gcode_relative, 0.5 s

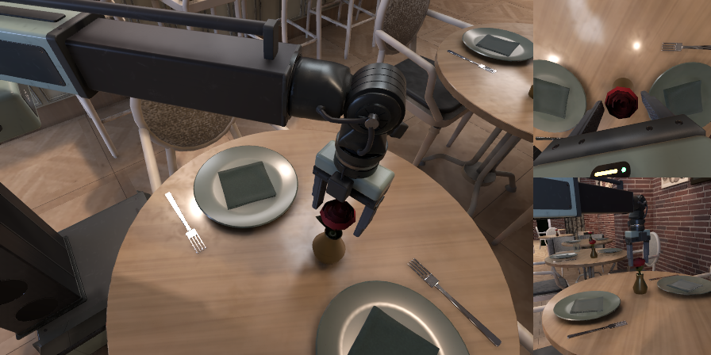R 540 -628 879, 0 0 -100, 24 -97 0, 80. Camera 265 -803 1359, 35 53 -77, 82 -57 -2

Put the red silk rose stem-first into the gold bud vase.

G91 G1 X0.0 Y0.0 Z0.0 A0.0 B0.0 C0.0 S109.7
